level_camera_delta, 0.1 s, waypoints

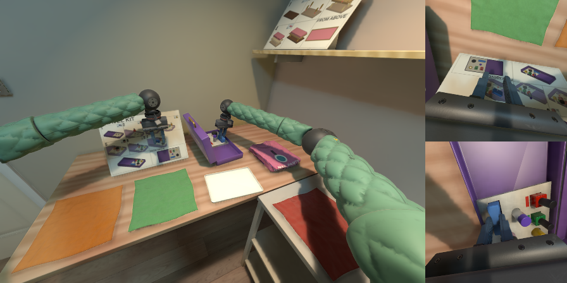R 64 498 831, -13 99 -6, -90 -14 -42, 16. L -271 390 608, 0 100 0, -95 0 -32, 32. Base. Camera 541, 0 54 84, 100 0 0

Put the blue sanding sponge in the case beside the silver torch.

R494510498507500486499 L499501500
